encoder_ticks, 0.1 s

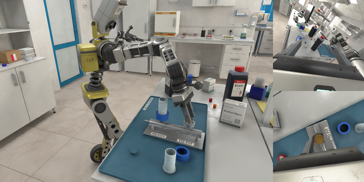R joints 106 40 92 76 96 69 -63, 204 -767 120, 22 -34 -92, -84 -54 0, 33. L joints 29 38 4 135 -81 65 9, 363 104 325, 34 -94 -7, -87 -34 35, 110. Torso joints 434. Camera -270 -1272 532, 37 83 -41, 91 -41 -1
3257,2501,3100,2912,3139,2830,1333,33,2373,2478,2091,3590,1121,2783,2150,110,434

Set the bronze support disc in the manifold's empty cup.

3247,2508,3115,2901,3145,2817,1334,27,2373,2478,2091,3590,1121,2783,2150,110,434
